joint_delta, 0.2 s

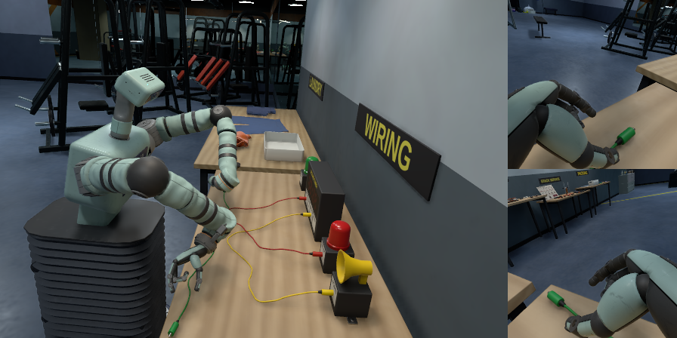R joints 119 69 -130 112 -135 136 13, 408 -431 58, 16 -78 -60, -98 -19 -2, 30, tips 13 10 104, 13 69 105, 5 37 62. L joints 122 35 -120 104 -110 134 29, 414 216 58, 26 75 -60, 95 -32 2, 30, tips 12 -10 104, 13 -69 105, 6 -36 62. Torso joints 153. Base. Camera 580 -1120 652, -2 93 -36, 100 4 6

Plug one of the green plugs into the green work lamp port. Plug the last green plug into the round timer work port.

R486512491493508509513499t500500500i500500500m500500500 L478506511503510513523501t500500500i500500500m500499499 T501
